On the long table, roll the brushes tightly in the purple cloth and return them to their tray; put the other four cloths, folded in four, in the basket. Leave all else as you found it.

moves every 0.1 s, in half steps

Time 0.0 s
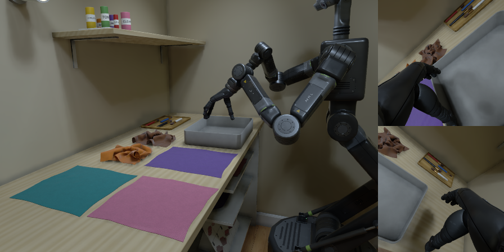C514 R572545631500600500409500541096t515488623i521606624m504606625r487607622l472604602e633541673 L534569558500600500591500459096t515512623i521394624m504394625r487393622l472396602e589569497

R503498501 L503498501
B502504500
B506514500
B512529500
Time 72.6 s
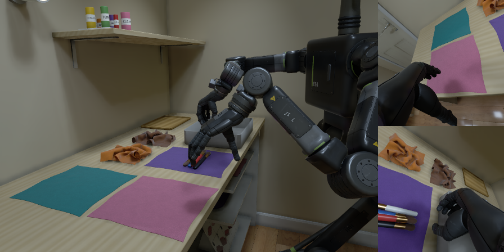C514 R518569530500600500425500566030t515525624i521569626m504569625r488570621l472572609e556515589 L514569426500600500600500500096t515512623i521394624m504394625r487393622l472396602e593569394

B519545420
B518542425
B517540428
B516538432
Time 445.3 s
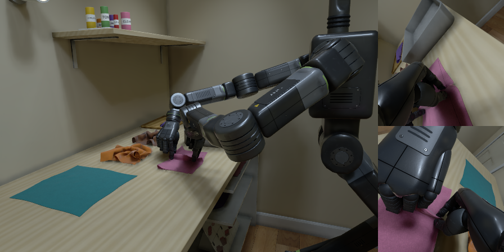C514 R482598510500600500464500407000t515536624i517550625m506544570r490540562l479540556e560534551 L505598504480598507468501405000t514460625i516446626m506456572r490460564l479461557e529548406

Rm500500497r500500497l500500498 Lm500500497r500500497
Ri506471484m500500497r500500497l500500498 Lm500500497r500500497l501499498
Rm500500497r500500497l500500498 Lm500500497l500500498
Rm500500497r500501497l500501498 Lm500500497r500500497l500500498
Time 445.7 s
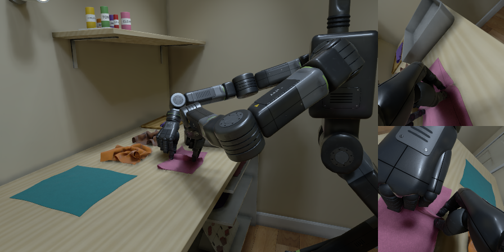C514 R482598510500600500464500407000t515536624i517551625m506544566r490540559l479540554e560534551 L505598504480598507468501405000t514460625i516446626m506456568r490460561l479460555e529548406

Rm500500497l500501498 Lm500500497l500500498
Rl500501498 Lm500500497r500499497l500499498
Rm500501498r499501499 Lm500500497l500499498
R504498505l500501499 L501500497
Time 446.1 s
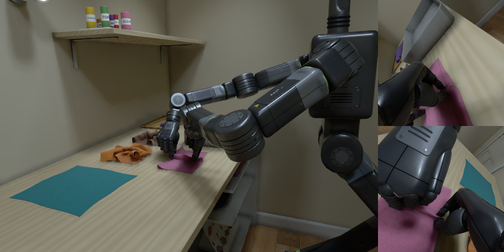C514 R482598510500600500464500407000t515536624i517551625m506545563r490541557l478541551e560534551 L505598504480598507468501405000t514460625i516446626m506456564r490459557l478459552e529548406

R504484505r500502499 L501486497m500499498r500499499l500499499
R502468504 L502470499l500499499
R503454501r500502499 L504456500r499499499
R504448500 L507450501r499499499
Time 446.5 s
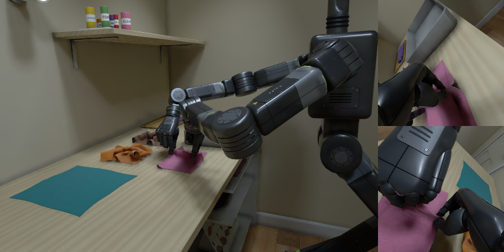C514 R481593510500600500464501407000t515536624i517551625m506545563r490543556l478542551e560533555 L504593503480598507468500405000t514460625i516446626m506455563r490458557l478458551e528546405

R507448501e499472522 L507448501r500498499
R506446504 L505444502
R507442506 L505442502500502500500
R509438507498498501500 L508440503
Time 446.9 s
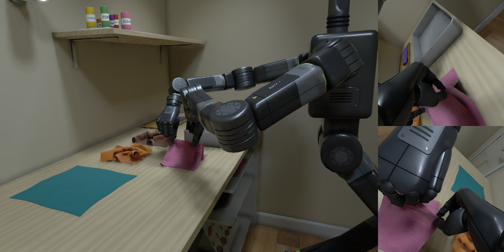C514 R482583511500600501464501407000t515536624i517551625m506545563r490543556l478542551e560527560 L505582503480598507467500405000t514460625i516446626m506455563r490457556l478458551e527542405

R511436506 L509438505
R512438508 L511438506498502501500
R513440510 L513440510
R513442514 L514442512500502500500
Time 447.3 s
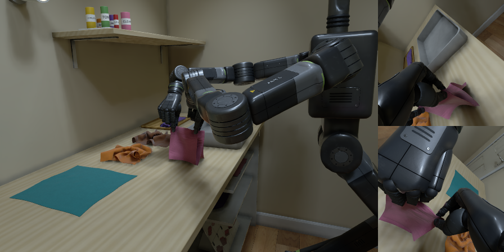C514 R484569512500600500465500406000t515536624i517551625m506545563r490543556l478542551e561522566 L507569505480598507466499406000t514460625i516446626m506455563r490457556l478458551e524537407

R515446515 L515446515e486474513
R514450518 L515450515500502500500
R514456518e505472522 L513456516
R513460516500502500500e504476520 L513460516500502500500
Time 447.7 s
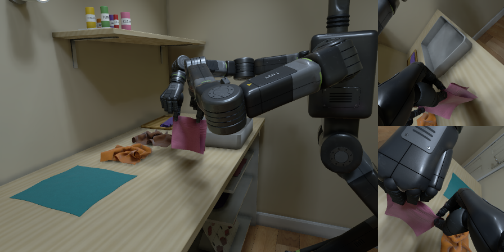C514 R487559516500600500465500406000t515536624i517551625m506545563r490543556l478542551e562517571 L509560508480598507465500406000t514460625i516446626m506455563r490457556l478458551e521533409

R513462514e505480517 L513462514
R511470510 L511470510
R508484508 L507484506
hold
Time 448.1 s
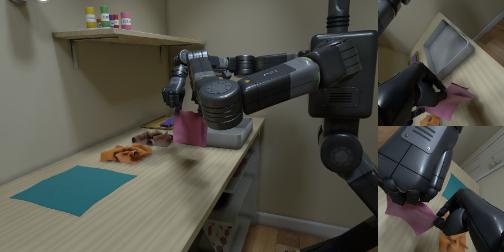C514 R488555518500600500464500407000t515536624i517551625m506545563r490543556l478542551e564514574 L511555509480598507465500406000t514460625i516446626m506455563r490457556l478458551e520531412

R503498501
L503498501
hold
hold
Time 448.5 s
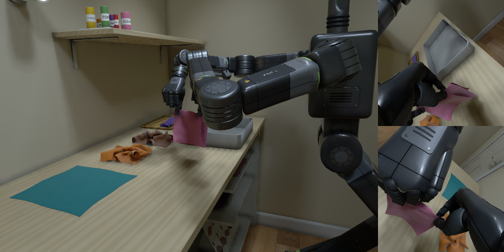C514 R488555517500600500464500407000t515536624i517551625m506545563r490543556l478542551e564514574 L511555509481598507465500406000t514460625i516446626m506455563r490457556l478458551e520531412

hold
hold
hold
hold
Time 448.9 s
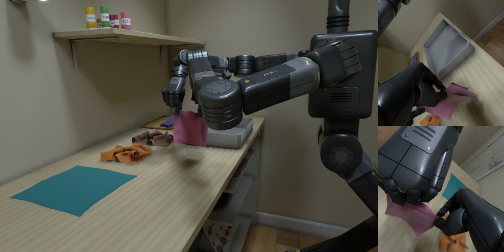C514 R488555517500600500464500407000t515536624i517551625m506545563r490543556l478542551e564514574 L511555509480598507465500406000t514460625i516446626m506455563r490457556l478458551e520531412

hold
hold
hold
hold
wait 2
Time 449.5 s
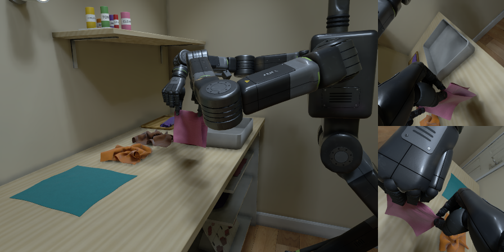C514 R488555517500600500464500407000t515536624i517551625m506545563r490543556l478542551e564514574 L511555509480598507465500406000t514460625i516446626m506455563r490457556l478458551e520531412

R510500513 L512502512
R519504524 L519506524
R525508533 L525508533500502500500
R526508535 L526508535
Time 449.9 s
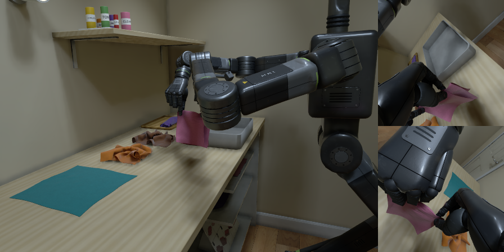C514 R491556521500600500464500407000t515536624i517551625m506545563r490543556l478542551e566516578 L513556513481598507464500407000t514460625i516446626m506455563r490457556l478458551e519532415

R526508535500502500500 L525508533
R525506533 L528508534
R526508535 L528508534
R527508536 L527508536
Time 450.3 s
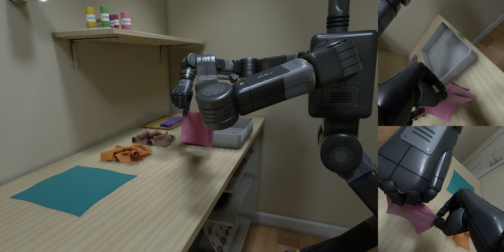C514 R496558528500600500463500407000t515536624i517551625m506545563r490543556l478542551e571518585 L518558520481598507464500407000t514460625i516446626m506455563r490457556l478458551e519533421

R528510540 L527510538500502500500
R529510542e528502534 L529512542
R528512545 L528512545
R526514545 L524514546
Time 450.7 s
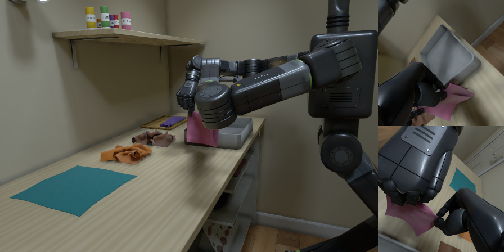C514 R502561538499600500463500407000t515536624i517551625m506545563r490543556l478542551e577519593 L524561530481598507463500407000t514460625i516446626m506455563r490457556l478458551e518535430

R525516548 L523514549
R523516549 L523516549
R522516551 L522516551
R522518551 L522518551
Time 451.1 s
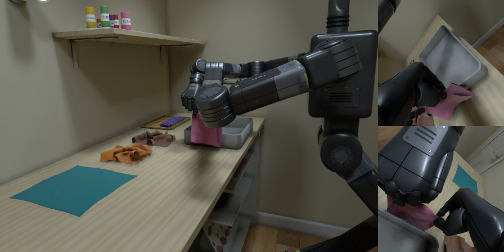C514 R506565548499600500463500407000t515536624i517551625m506545563r490543556l478542551e583522598 L528565540481598507463500407000t514460625i516446626m506455563r490457556l478458551e519537439

R523520553 L525520552
R523520553 L525522552
R523522553e529504522 L522520551
R523522553 L522522551
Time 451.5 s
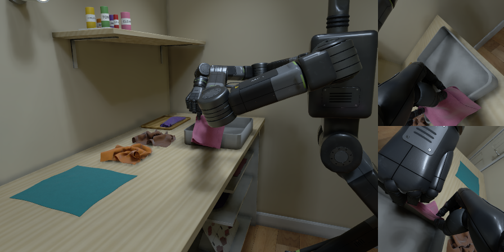C514 R510570560499600500463500407000t515536624i517551625m506545563r490543556l478542551e590524603 L533570551481598507463499407000t514460625i516446626m506455563r490457556l478458551e521539450

R522522551 L521524550
R523522549 L523524549e515502546
R522524545 L522524545
R520526546 L520524546
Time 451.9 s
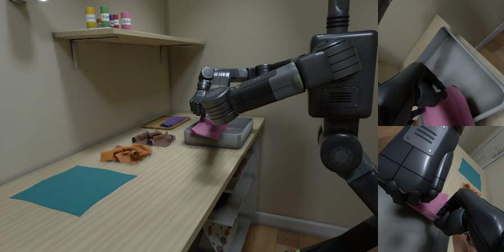C514 R515575570499600500463500407000t515536624i517551625m506545563r490543556l478542551e596525606 L537575562481598507463499407000t514460625i516446626m506455563r490457556l478458551e525540460

R518528542 L518528542
R518528542 L518528542
R517528539 L519528538e516498537
R518528536 L518528536e511486535
